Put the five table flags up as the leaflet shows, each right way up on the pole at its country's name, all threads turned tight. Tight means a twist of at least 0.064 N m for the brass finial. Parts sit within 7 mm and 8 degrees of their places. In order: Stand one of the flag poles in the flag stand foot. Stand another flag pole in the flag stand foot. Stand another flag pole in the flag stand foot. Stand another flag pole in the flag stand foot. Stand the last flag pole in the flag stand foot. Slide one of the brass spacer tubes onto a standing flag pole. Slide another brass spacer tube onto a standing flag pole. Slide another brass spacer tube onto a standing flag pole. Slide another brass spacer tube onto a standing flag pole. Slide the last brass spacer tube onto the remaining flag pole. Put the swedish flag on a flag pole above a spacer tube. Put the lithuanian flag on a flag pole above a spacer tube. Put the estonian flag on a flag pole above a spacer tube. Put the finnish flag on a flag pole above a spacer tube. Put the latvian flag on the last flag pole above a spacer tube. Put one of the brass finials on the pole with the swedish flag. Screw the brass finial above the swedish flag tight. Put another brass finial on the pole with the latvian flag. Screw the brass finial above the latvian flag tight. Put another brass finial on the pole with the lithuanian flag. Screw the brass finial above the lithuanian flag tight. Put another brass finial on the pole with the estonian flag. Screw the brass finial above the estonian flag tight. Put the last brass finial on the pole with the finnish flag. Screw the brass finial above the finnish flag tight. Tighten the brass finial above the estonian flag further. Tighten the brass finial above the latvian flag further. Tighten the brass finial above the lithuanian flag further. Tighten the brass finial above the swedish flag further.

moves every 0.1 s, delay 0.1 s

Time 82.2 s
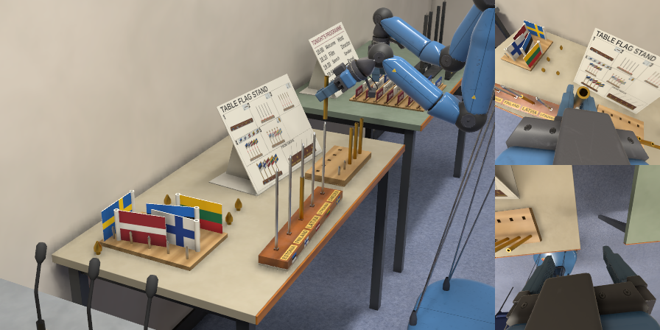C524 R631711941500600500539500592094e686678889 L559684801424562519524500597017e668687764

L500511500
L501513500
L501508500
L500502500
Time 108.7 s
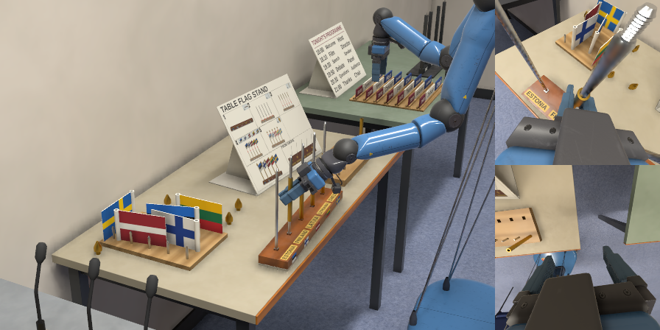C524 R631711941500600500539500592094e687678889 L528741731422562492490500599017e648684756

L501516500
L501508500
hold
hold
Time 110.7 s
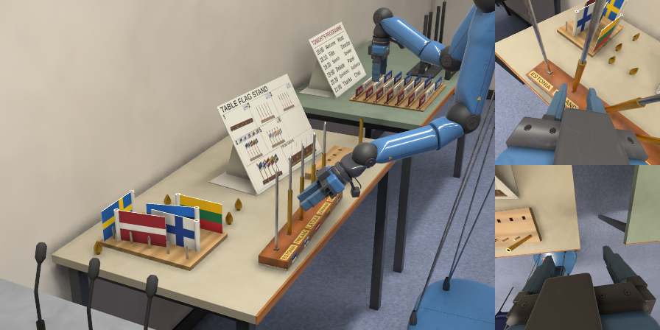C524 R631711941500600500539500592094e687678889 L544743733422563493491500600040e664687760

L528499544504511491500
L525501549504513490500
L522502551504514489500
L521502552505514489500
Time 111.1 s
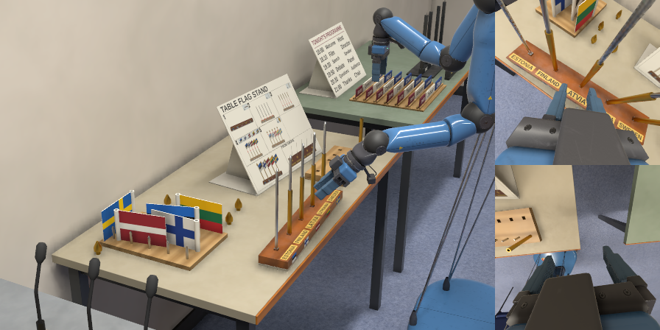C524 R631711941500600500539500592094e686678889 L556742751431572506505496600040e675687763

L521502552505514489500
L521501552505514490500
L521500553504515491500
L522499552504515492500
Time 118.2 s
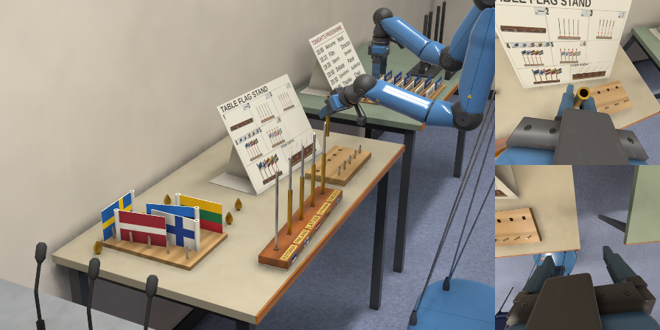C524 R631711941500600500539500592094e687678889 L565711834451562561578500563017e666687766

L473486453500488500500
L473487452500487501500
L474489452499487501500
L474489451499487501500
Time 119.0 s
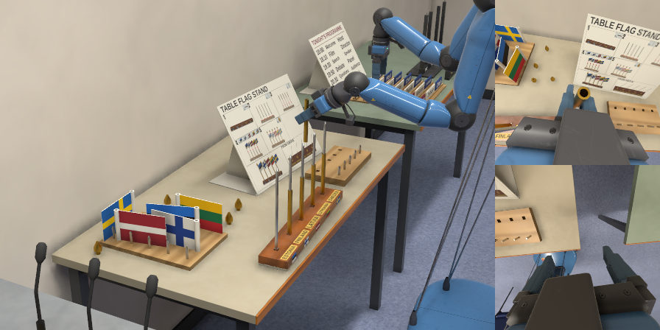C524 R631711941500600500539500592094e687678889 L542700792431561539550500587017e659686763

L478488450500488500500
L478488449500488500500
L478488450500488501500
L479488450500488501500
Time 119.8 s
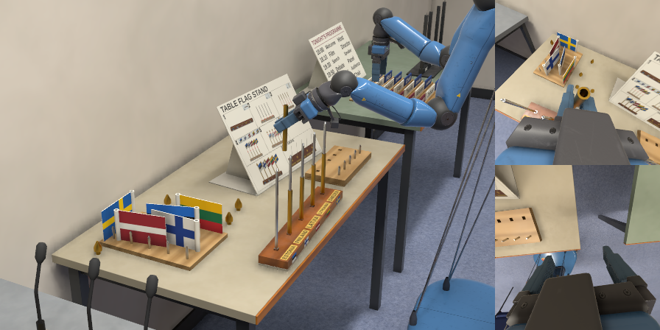C524 R631711941500600500539500592094e687678889 L523689747421560513516500599017e643682755

L489490447500489500500
L493491446500489499500
L496492447500490499500
L498494455500491499500
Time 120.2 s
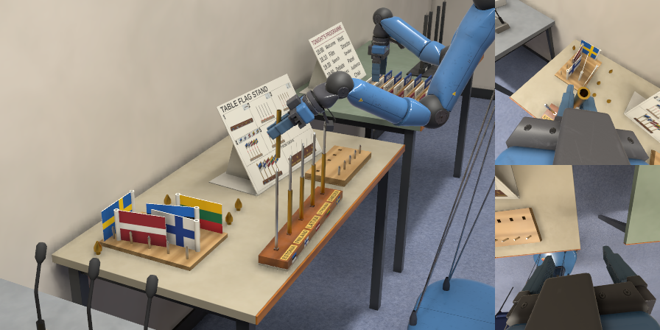C524 R631711941500600500539500592094e687678889 L518685723420561500500500600017e635678748

L500496467500493499500
L500497482
L500499495499499500500
hold
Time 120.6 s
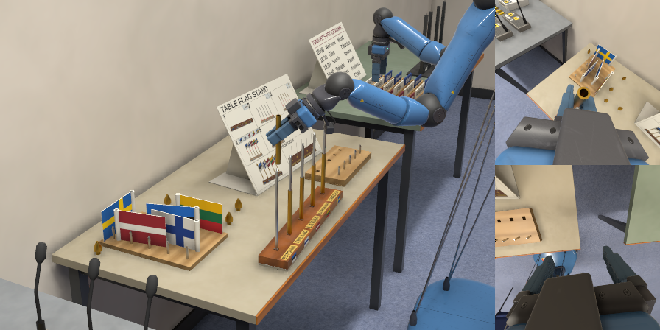C524 R631711941500600500539500592094e687678889 L518683708422562493490499600017e632675743

hold
hold
hold
L499501501
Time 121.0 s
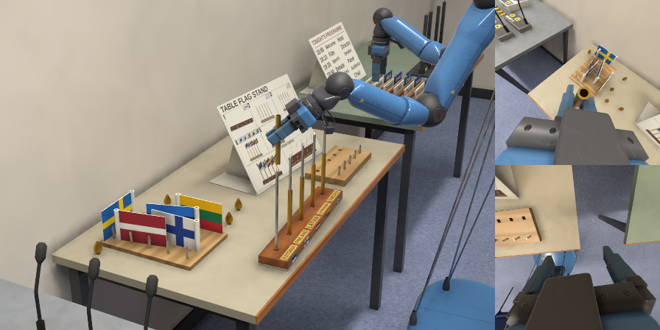C524 R631711941500600500539500592094e686678889 L518683708421561492490500599017e632675744

L498504501
L498506501
L500508501
L501511500
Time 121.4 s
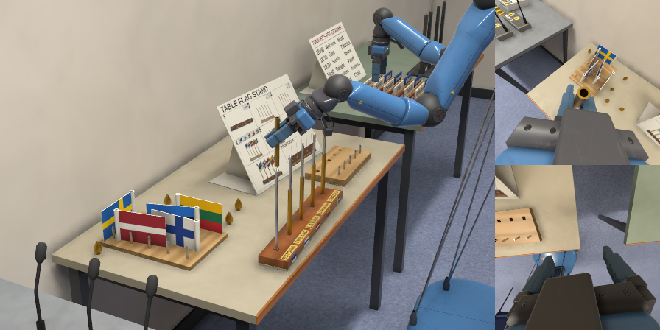C524 R631711941500600500539500592094e686678889 L517685708421561492490500600017e632675744

L501513500
L500509500
hold
hold
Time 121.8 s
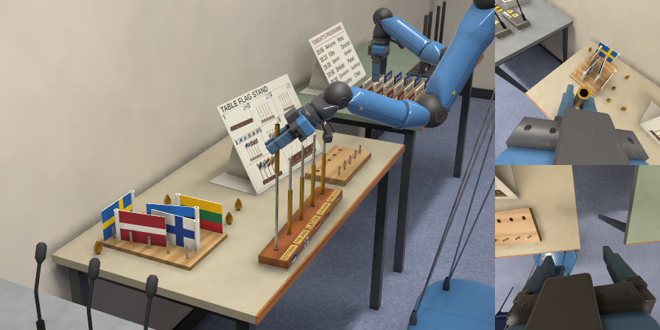C524 R631711941500600500539500592094e686678889 L517690709422561492490500600017e633676744

hold
L501499500
L501501500
L501514500
L500527500
L500538500
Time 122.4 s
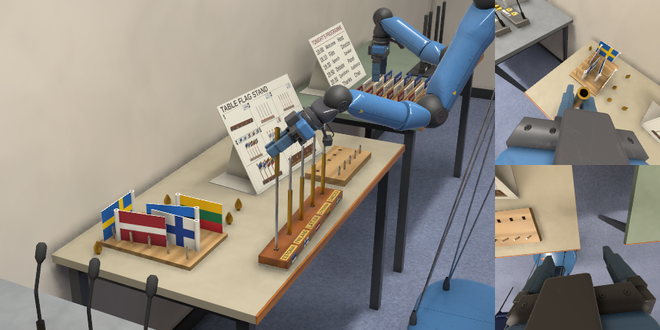C524 R631711941500600500539500592094e686678889 L517694709422562492490500600017e634676745

L500544500
L501547500
L501546500500500499500
L501546499
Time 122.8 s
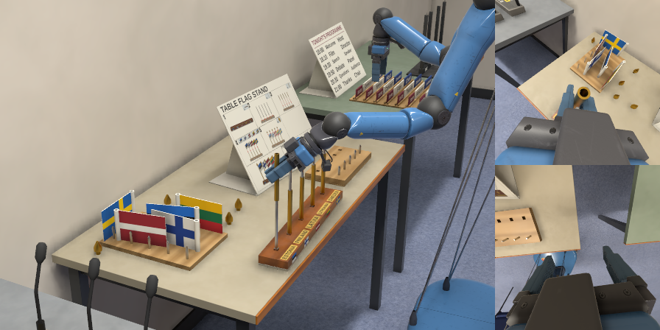C524 R631711941500600500539500592094e687678889 L517714709422562492490500600017e636678746

L501546500
L501546500
L501545500
L501540500
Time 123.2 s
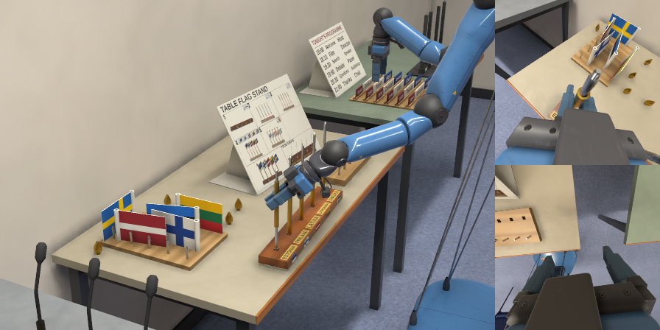C524 R631711941500600500539500592094e687678889 L517734709422562492490500600017e634677745

L501534500
L501525500
L501516500
L500508500
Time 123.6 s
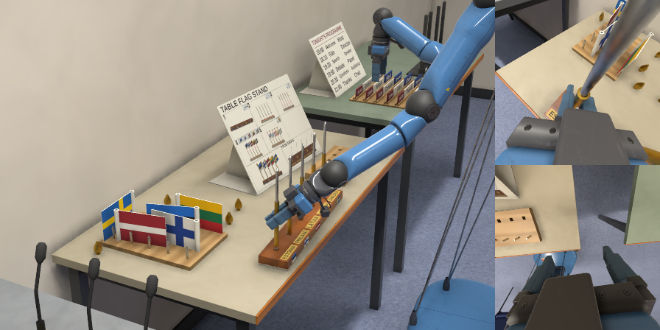C524 R631711941500600500539500592094e687678889 L517748709422562492490500600017e627672742

L500502500
hold
hold
hold
hold
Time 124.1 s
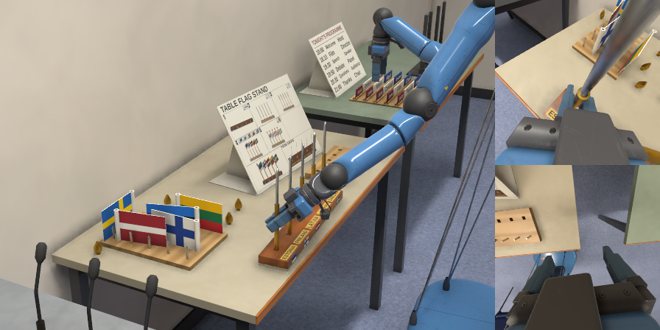C524 R631711941500600500539500592094e687678889 L517749709422562492490500600017e625671741

hold
hold
hold
L500499500500500500523
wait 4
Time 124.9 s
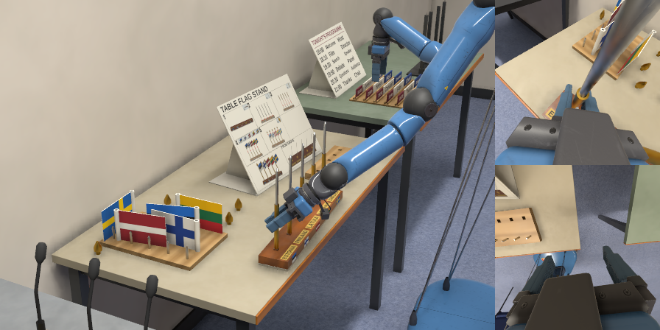C524 R631711941500600500539500592094e686678889 L517749709422562492490500600029e625671741

hold
L506498501
L516494502
L525491502
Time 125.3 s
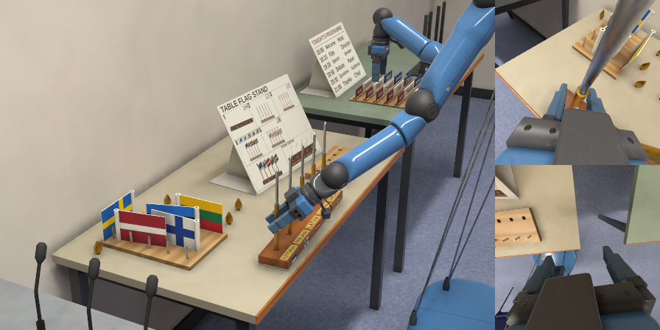C524 R631711941500600500539500592094e687678889 L519749709422562492490500600040e627672742

L528488502
L529487502501499500491
L531487500502498499500
L531486490505494495500
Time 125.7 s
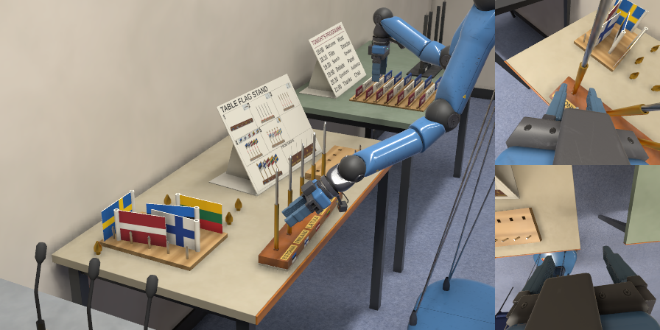C524 R631711941500600500539500592094e686678889 L532743710423563492489499599040e643681748

L530485474511486489500
L529483462514478485500
L527483456514471483500
L526483455513467483500
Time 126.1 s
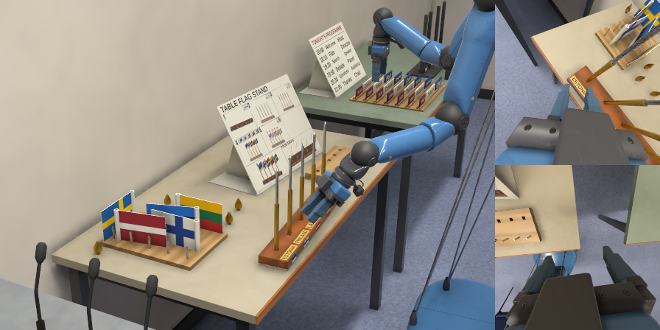C524 R631711941500600500539500592094e686678889 L545737698437577486464488592031e650683748

L525482456510464485500
L525481458507461487500
L525480460505460488500
L526479461502460491500
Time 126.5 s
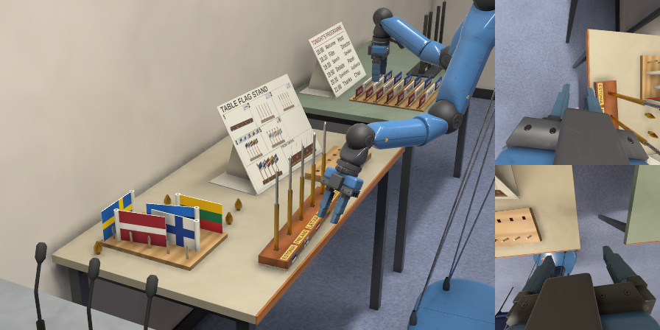C524 R631711941500600500539500592094e686678889 L557729679467590471418489557031e643680742

L526479462499459493500
L525479464496459495500
L525477466494459496500
L524478469493463498500
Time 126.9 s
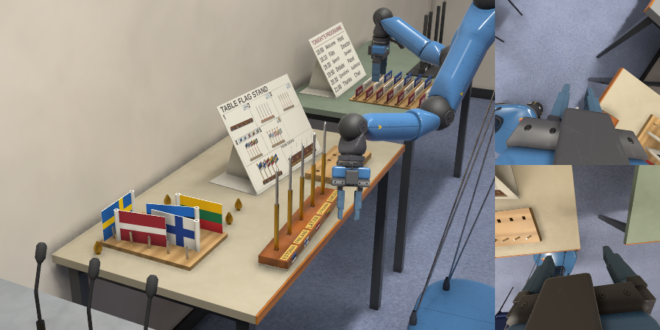C524 R631711941500600500539500592094e687678889 L569720663498591458400497498031e635675735

L520481474492469500500
L514487483493479500500
L506494493497491500500
hold
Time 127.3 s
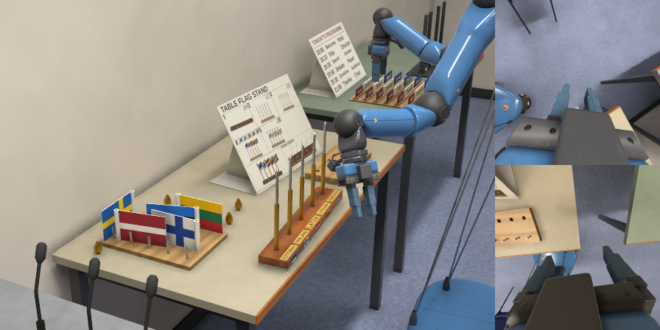C524 R631711941500600500539500592094e687678889 L576713654517586452408496460031e630670730

hold
hold
L500500500
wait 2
L500500500
hold
L500500500
hold
B500501498
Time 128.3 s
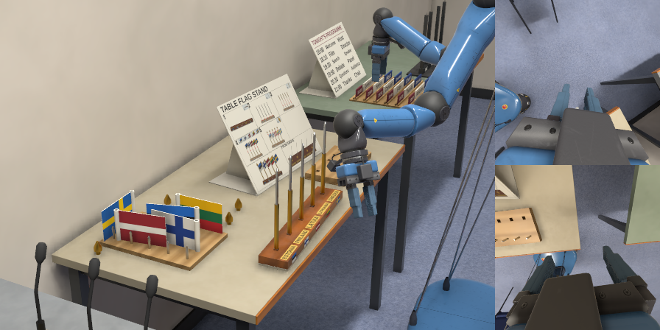C524 R631711941500600500539500592094e686678889 L576713654517586453409496460031e630669730

B500504495
B500509490
B501515485
B501521479
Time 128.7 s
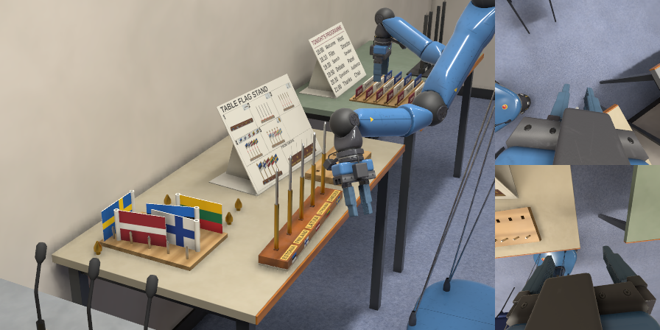C524 R633711941500600500541500591094e687678888 L572712655516586452408495462031e628669729

B501526474
B501530469
B501534465
B501538461
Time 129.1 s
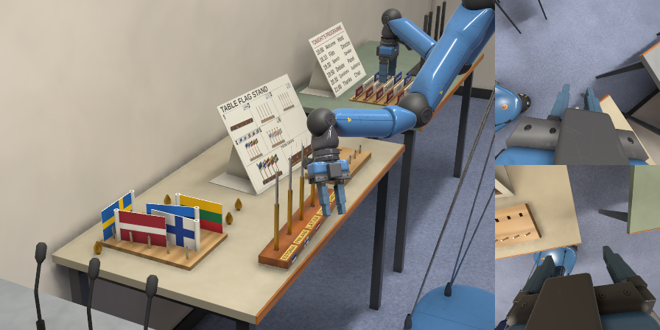C524 R639711936500600500549500587094e689678880 L554713656512586451405496470031e618669726

B502542457
B503545453
B503548450
B503551447
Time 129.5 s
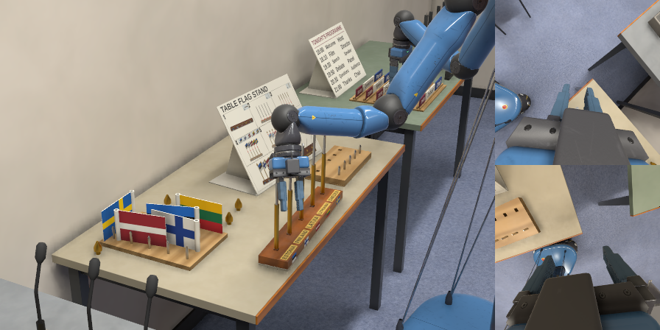C524 R650711928500600500561500580094e691678866 L527713663505586450402496483031e600669723

B503554445
B503555443
B504557441
B504558440
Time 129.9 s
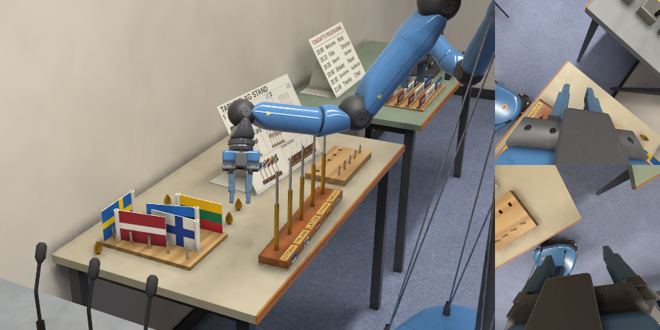C524 R660711916500600500573500568094e690678848 L494713676496586450400496500031e577669723

B504558440
B504558440
B504557440
B504557441
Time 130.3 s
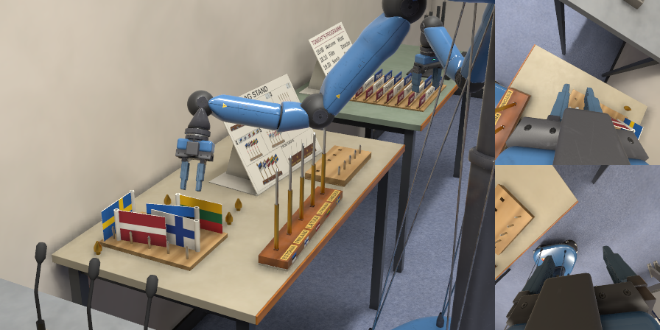C524 R669711901500600500585500553094e686678829 L461713696487586452402496519031e551669727

B503555443
B503554445
B503551447
B503549449
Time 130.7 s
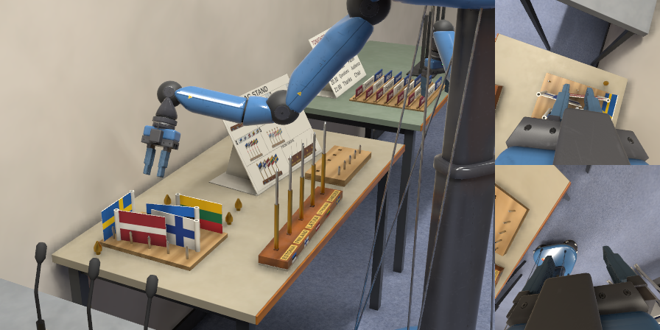C524 R675711886500600500593500538094e679678812 L434713720479586455407496536031e528669735

B502546452
B502542456
B502538460
B502534464
